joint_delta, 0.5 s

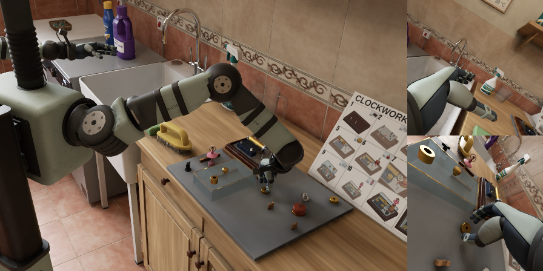R joints 131 43 -51 81 -65 -27 -63, 396 -515 45, 0 0 -100, 77 64 0, 34, tips 12 16 104, 20 63 105, 5 62 105, -9 34 56. L joints 142 74 28 116 -9 -7 1, 534 201 271, 19 -97 -15, -98 -19 0, 81, tips 13 10 103, 18 -89 104, 3 -89 105, -11 -90 102. Torso joints 738. Base. Camera -514 -808 761, 75 42 -51, 50 -86 3

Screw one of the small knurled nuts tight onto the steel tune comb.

R468514525491510515487500t500500500i500500500m500499500r500499499 B500500500
